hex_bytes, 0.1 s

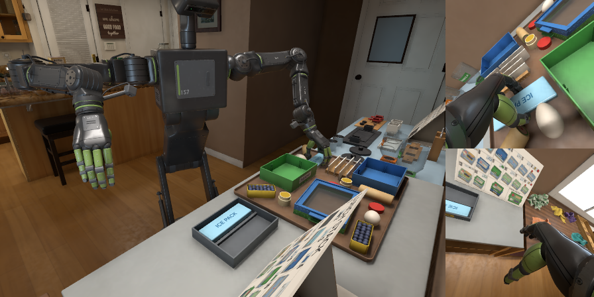R -285 291 534, -2 100 7, 40 7 -91, 96, tips 15 -12 123, 21 106 124, 4 106 125, -13 107 122, -28 104 102. L 426 489 989, 0 100 0, -72 0 69, 51, tips 15 -13 124, 24 -80 125, 7 -80 125, -10 -41 65, -22 -39 58. Base. Camera 512, 0 40 92, 100 0 0

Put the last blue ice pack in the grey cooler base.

8008008008008008000008008008008008008008008008008008008008008008007FF7FB7FD800800800A0F8007E47F87FF81A7FA8008147FD8008007EE8077F97F1800800800
